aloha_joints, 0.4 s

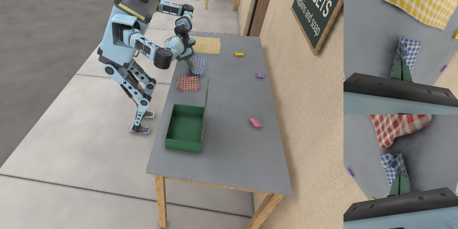R joints 112 42 -100 129 47 -83 4, 471 -150 51, 49 0 -87, -87 2 -49, 2. L joints 106 17 -92 115 47 -93 7, 476 11 53, 49 -1 -87, 87 -1 49, 2. Torso joints 387. Base. Camera 554 -1558 973, -11 69 -71, 99 15 0
[1.845, 0.299, -1.614, 1.998, 0.824, -1.619, 0.114, 0.02, 1.947, 0.730, -1.740, 2.257, 0.822, -1.446, 0.071, 0.02, 0.387, 0.000, 0.000, 0.000]

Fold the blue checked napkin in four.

[1.808, 0.291, -1.678, 2.077, 0.699, -1.659, 0.207, 0.00, 1.888, 0.728, -1.791, 2.338, 0.653, -1.499, 0.166, 0.01, 0.387, 0.000, 0.000, 0.000]
